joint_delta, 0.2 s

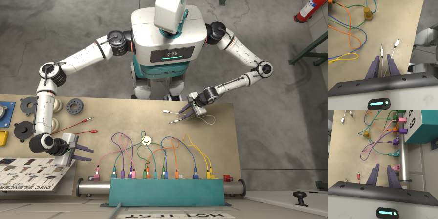R joints 88 70 -80 68 110 -89 -72, 509 -454 222, 15 40 -90, 94 -33 1, 30. L joints 72 50 -94 128 70 -58 2, 349 68 80, 9 -42 -90, -98 -21 0, 29. Torso joints 356. Base. Camera 654 -210 1214, -30 15 -94, 19 98 9

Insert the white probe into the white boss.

R499499500499500500499500 L504485478480497518489500
